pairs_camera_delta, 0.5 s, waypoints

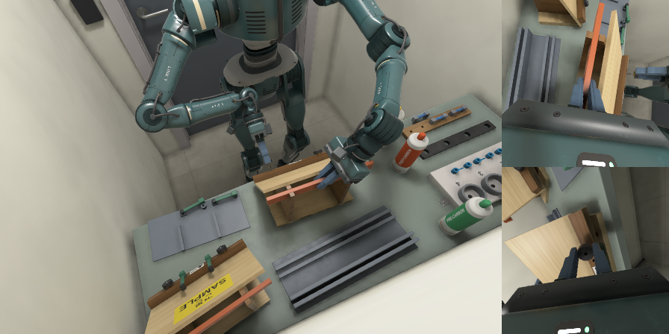R 53 -23 893, 32 95 6, 3 -8 100, 27. L 183 40 714, -47 60 65, -32 -80 51, 9. Base. Camera 842, -10 -51 -86

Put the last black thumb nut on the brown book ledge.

R: position x=+1 y=-1 z=+0 rotation rx=-2.1 ry=-7.4 rz=-0.3 grip=-27 | L: position x=+0 y=+1 z=+1 rotation rx=+0.0 ry=+0.0 rz=-0.1 grip=-9 | base forward=+1 left=+0 turn_left=+0.0
